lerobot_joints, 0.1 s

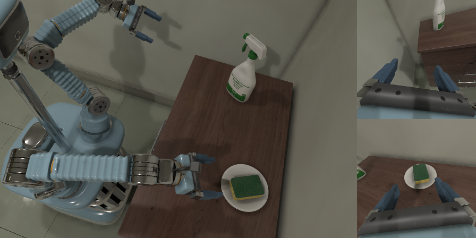R joints -42 16 -29 73 3 39 162, 647 -111 975, 79 34 -50, 40 -92 0, 92. L joints 56 -43 -4 110 43 61 86, 278 450 967, 89 13 -44, -6 -91 -40, 94. Torso joints 246. Camera 573 -384 1668, -9 53 -84, 96 27 7
{"right_j1.pos": -42.0, "right_j2.pos": 15.8, "right_j3.pos": -29.1, "right_j4.pos": 73.3, "right_j5.pos": 3.3, "right_j6.pos": 38.8, "right_j7.pos": 162.4, "right_grip.pos": 98, "left_j1.pos": 55.7, "left_j2.pos": -42.8, "left_j3.pos": -4.4, "left_j4.pos": 110.1, "left_j5.pos": 43.5, "left_j6.pos": 60.7, "left_j7.pos": 85.8, "left_grip.pos": 100, "t1.pos": 246.1}

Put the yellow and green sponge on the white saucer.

{"done": true}
